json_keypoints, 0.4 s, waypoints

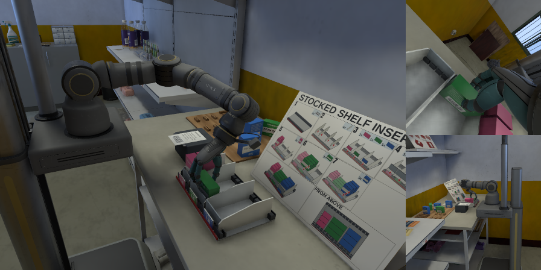R 319 -338 68, 0 1 -100, -100 1 0, 28, tips 12 19 105, 18 59 105, 3 60 106. Base. Camera 45 -867 495, 40 81 -44, 90 -43 3
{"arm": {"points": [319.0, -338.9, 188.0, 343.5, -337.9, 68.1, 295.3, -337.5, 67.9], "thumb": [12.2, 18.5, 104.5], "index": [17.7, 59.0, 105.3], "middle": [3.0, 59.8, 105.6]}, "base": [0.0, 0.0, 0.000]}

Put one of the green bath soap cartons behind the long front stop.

{"arm": {"points": [318.4, -338.6, 184.1, 344.3, -337.7, 64.2, 293.7, -337.4, 64.0], "thumb": [12.2, 17.5, 104.5], "index": [17.7, 60.1, 105.3], "middle": [3.0, 61.8, 105.4]}}
